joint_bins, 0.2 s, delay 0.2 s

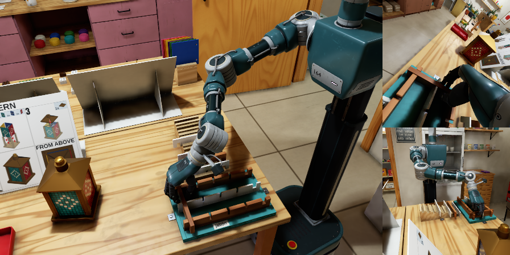R joints 72 9 -85 67 38 -71 77, 677 71 56, 1 6 -100, 98 -18 0, 17, tips 14 31 124, 24 63 126, 6 63 125, -10 41 57, -22 41 52. Torso joints 743. Base. Camera 905 638 849, -33 -69 -64, -89 45 -3

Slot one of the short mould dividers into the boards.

131 144 131 152 132 124 122 51 128 128 128 128 128 128 128 128 128 128 128 128 128 128 130 128 128 128 128
